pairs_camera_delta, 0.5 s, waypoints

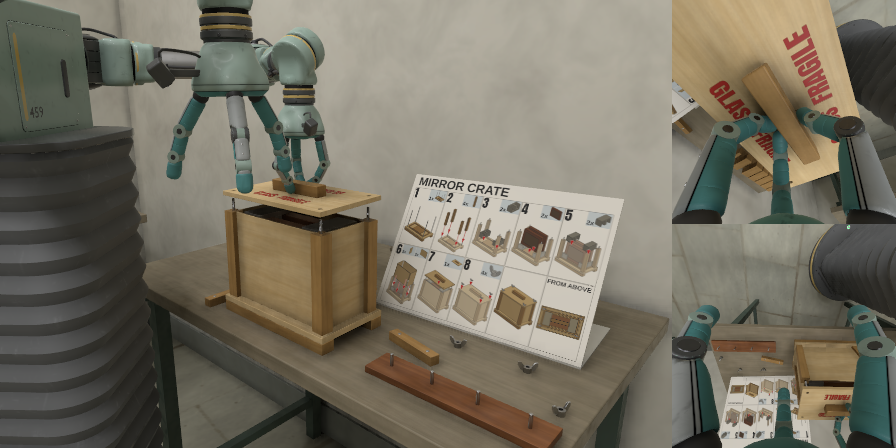R -125 -66 638, 1 96 26, -31 -25 92, 142, tips 0 -82 146, 71 41 147, -71 41 147. L -68 -77 992, 0 96 26, -69 19 -70, 20, tips 0 24 147, 9 -11 143, -10 -12 143. Base. Camera 1261, -1 -97 -26

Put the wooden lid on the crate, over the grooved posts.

R: position x=+0 y=+0 z=+0 rotation rx=-0.1 ry=+0.0 rz=+0.0 grip=-1 thumb thumb_x=+0 thumb_y=+0 thumb_z=+0 index index_x=+0 index_y=+0 index_z=+0 middle middle_x=+0 middle_y=+0 middle_z=+0 | L: position x=-1 y=-1 z=+1 rotation rx=+0.0 ry=-0.1 rz=+0.0 grip=-16 thumb thumb_x=+0 thumb_y=-12 thumb_z=-5 index index_x=-1 index_y=+6 index_z=-2 middle middle_x=+1 middle_y=+6 middle_z=-2 | base forward=+0 left=+0 turn_left=+0.0
